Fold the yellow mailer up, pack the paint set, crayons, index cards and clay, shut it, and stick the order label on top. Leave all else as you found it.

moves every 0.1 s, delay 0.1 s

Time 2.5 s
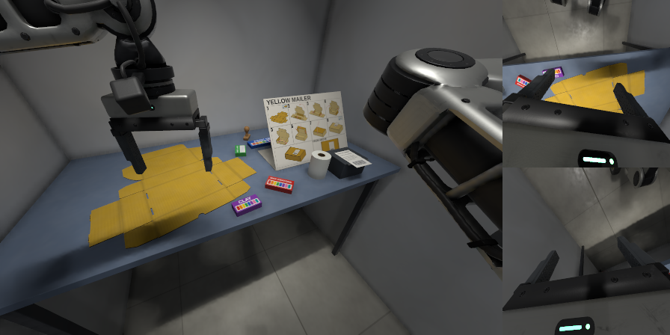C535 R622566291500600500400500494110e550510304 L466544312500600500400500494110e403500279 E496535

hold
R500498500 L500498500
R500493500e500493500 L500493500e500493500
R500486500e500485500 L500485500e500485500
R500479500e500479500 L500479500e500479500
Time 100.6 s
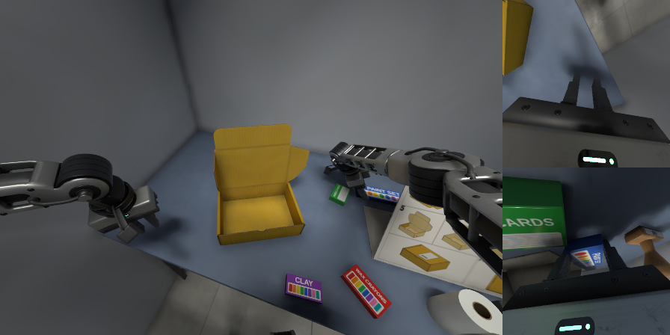C544 R613633350563575481529500596056e586554299 L434604301499599510411504454024e376529258 E496545

R500499500500500500490
R500491500500500500490
R500482500
R500472500
R500468500
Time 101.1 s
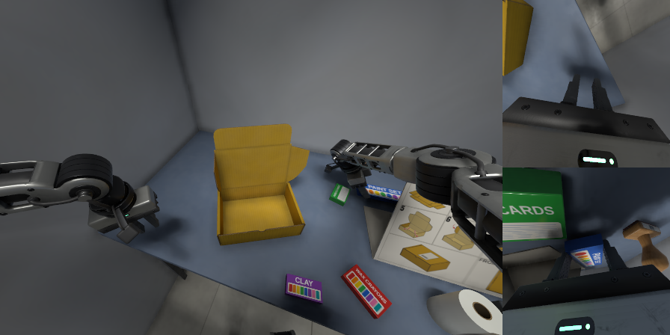C544 R613629350563576481529500596056e588552299 L434604301499599510411504454024e376529258 E496545

R500478500
R500492500
hold
R500500500
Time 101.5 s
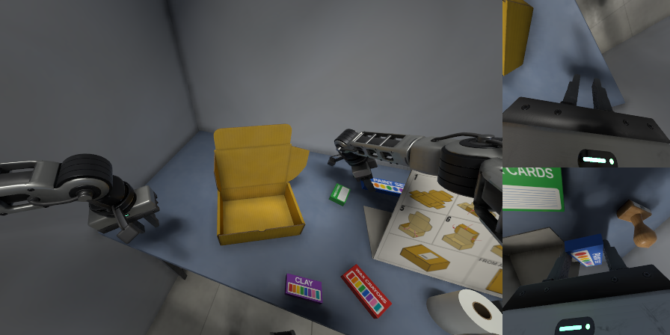C544 R613620350563576481529500596056e593546298 L434604301499599510411504454024e376529258 E496545

R497499498500499500500
R486494490500495500500
R474488481500490499500
R466484475500487499500
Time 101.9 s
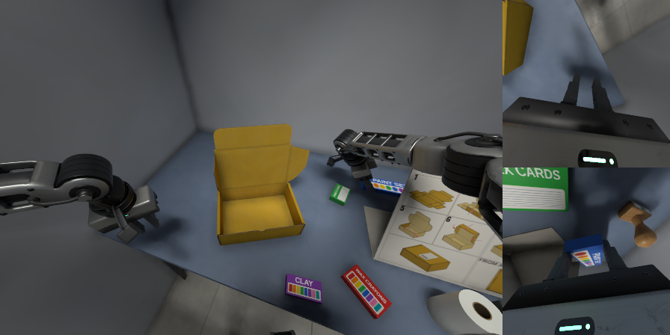C545 R611619348563576483526500596056e595545296 L434604301499599510411504454024e376529258 E496545

R462483473499486500500
R460483474499487500500e509488495
R458484476500489500500e501490501
R456484479500492499500
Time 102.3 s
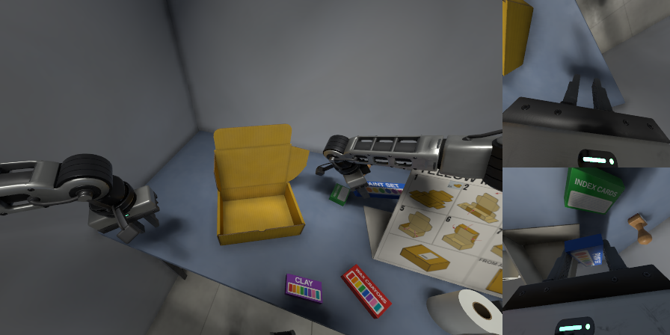C544 R595612338565576496506500600056e603539292 L434604301499599510411504454024e376529258 E496545

R454484481499493499500
R452485483499494500500e481490515
R451486484500494501500e474482519
R451487487499495502500e469480520
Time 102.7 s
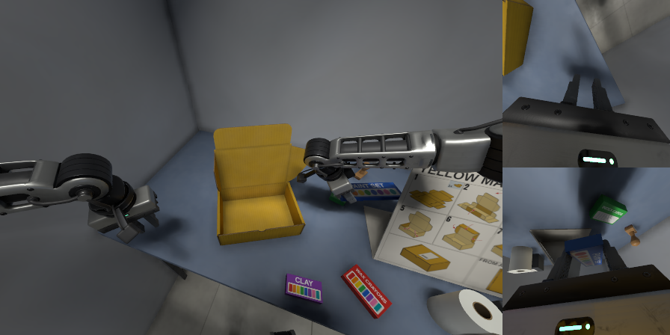C544 R575606329565576504495500600056e598536297 L434604301499599510411504454024e376529258 E496545

R450488490499496504500e467481519
R449489492499497505500e466484516 Le499498500
R448489493499497506500e463484514
R448490493499496506500e467490511
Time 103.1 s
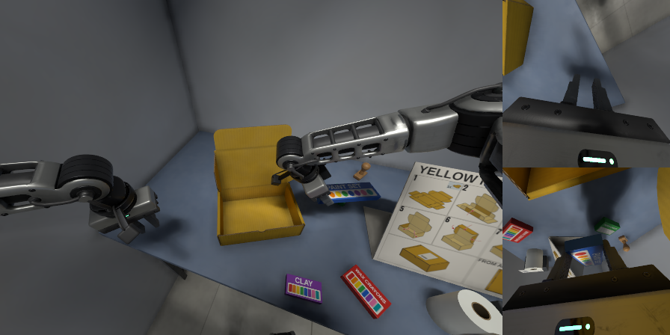C544 R554601325561579507488500599056e584528304 L434604301499599510411504454024e376530258 E496545

R448489494499496507500e470495508
R448490494499497509500e469498507 Le499499501
R447490495498497510500
R447490495498496510500
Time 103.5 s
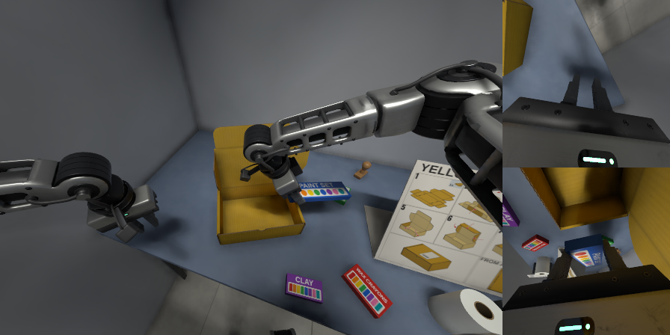C545 R531595322552585509483500599056e570524308 L434603301499599510411504454024e376529258 E496545

R447491495498496510500
R450493497497496512500
R456498498497497515500
R464505499497498516500
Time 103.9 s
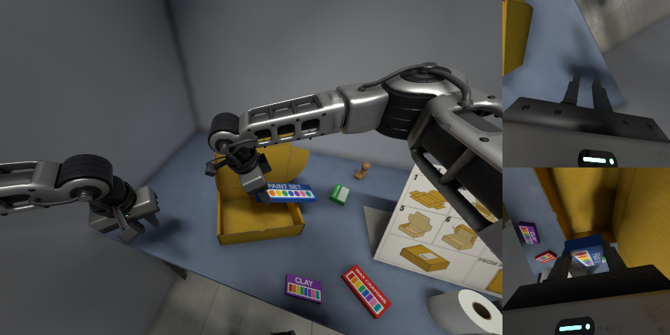C544 R508592320537593508478501597056e559525310 L434604301499599510411504454024e376529258 E496545

R470512500496497516500
R482526501497498511500
R495541501
R503540501
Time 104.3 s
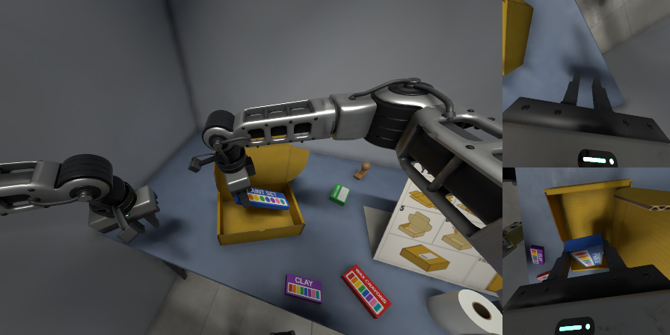C544 R496598320516599504474500597056e558531310 L434604301499599510411504454024e376529258 E496545

R503527500
R498519499500500502500
R492521497499500503500
R489524497499500505500
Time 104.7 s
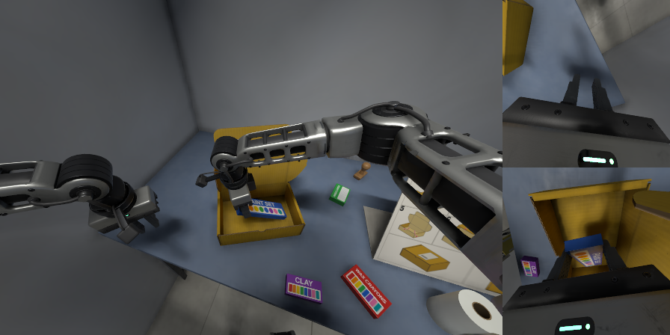C544 R496612320514599504474500597056e557539310 L434604301499599510411504454024e376529258 E496545

R490527497498500507500
R492527498498500507490
R494528498498500507490
R495525498498500506490
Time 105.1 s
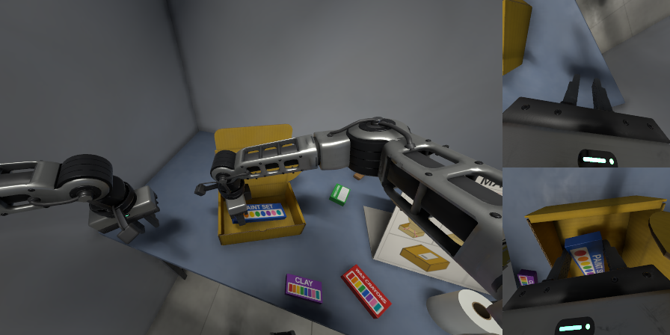C544 R492622319509600502475500597057e555545309 L434604301499599510411504454024e376530258 E496545

R498519500499500505490
R499516500499500505500
R500515500499500505500
R500511500
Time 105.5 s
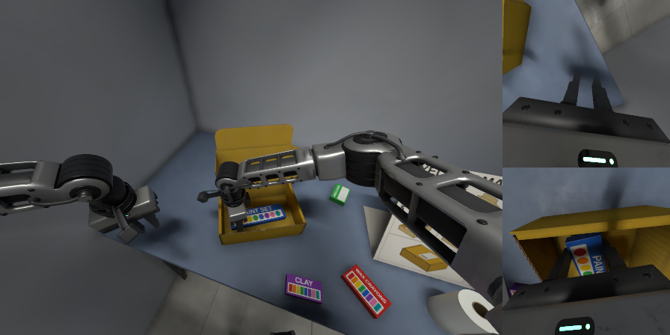C544 R490630319503600501474500597057e555550307 L434604301499599510411504454024e376530258 E496545

R500505500499500502500
hold
hold
R500501500499500502512
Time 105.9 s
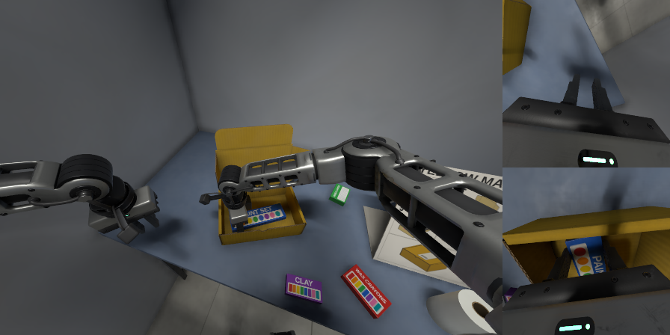C544 R490633319502600501474500597056e555552307 L434604301499599510411504454024e376530258 E496545

hold
hold
hold
R500495500
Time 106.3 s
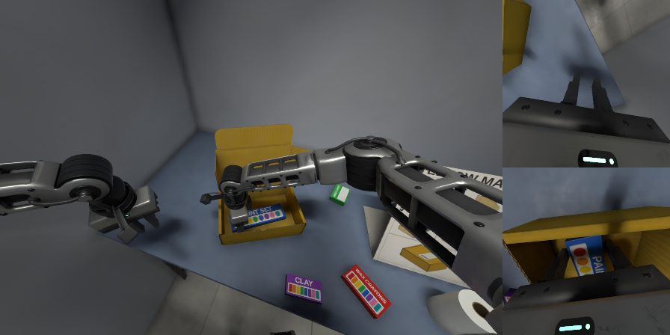C544 R490633319500600500474500597068e556552307 L434604301499599510411504454024e376529258 E496545

R500482500
R500468500
R500459500
R501454499
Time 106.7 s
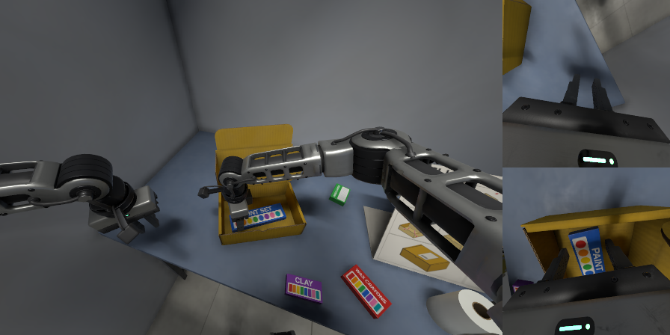C544 R490623319500600500474500597068e558548308 L434604301499599510411504454024e376529258 E496545

R507454498
R517460495
R532476489
R544491485
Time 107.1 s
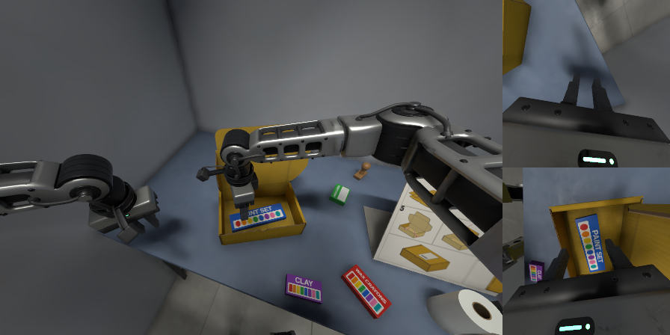C544 R495605317500600500474500597068e564538309 L434604301499599510411504454024e376529258 E496545

R549498484
R550498484e547491485
R550498484
R549497484
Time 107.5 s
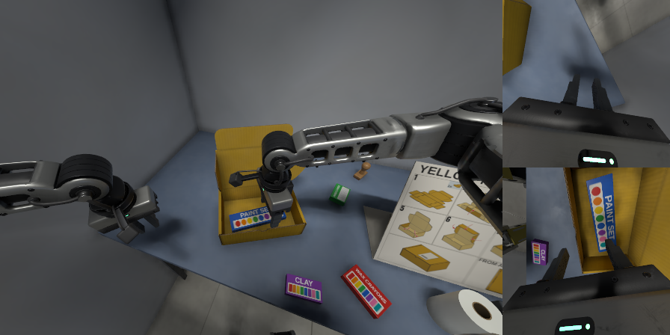C544 R516603310500600500474500597068e584535304 L434604301499599510411504454024e376529258 E496545

R549498484
R550498484
R550497484
R549497484
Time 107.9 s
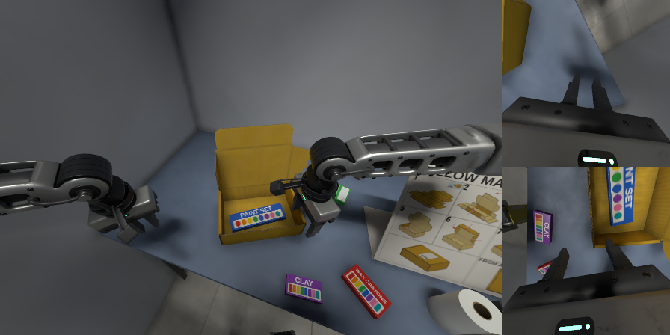C544 R537602303499600500474500597068e605532292 L434604301499599510411504454024e376529258 E496545

R549497484
R543498486
R524499492
R507500498
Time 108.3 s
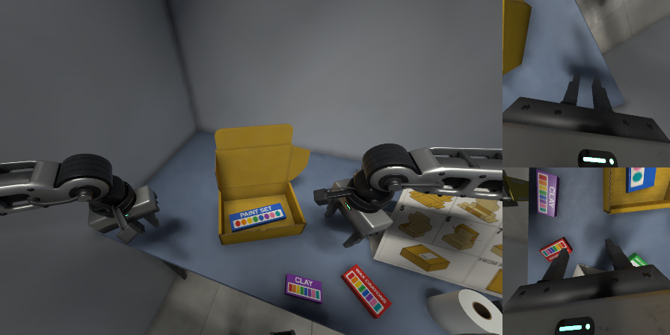C544 R556601297499600500474500597068e621531271 L434604301499599510411504454024e376529258 E496545

hold
hold
B498500502
B488500512
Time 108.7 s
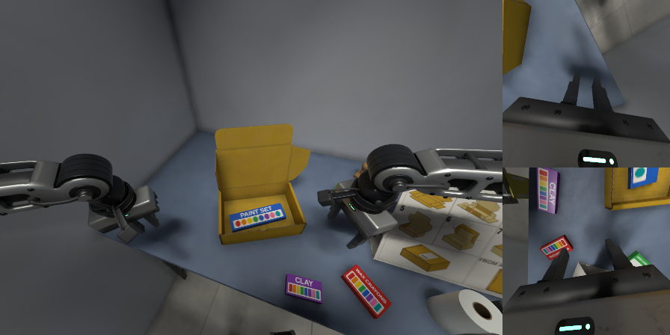C544 R557601297500600500474500597068e622531269 L434604301499599510411504454024e376529258 E496545

B474499526
L499499497 B464499536
B465499535
B478500522
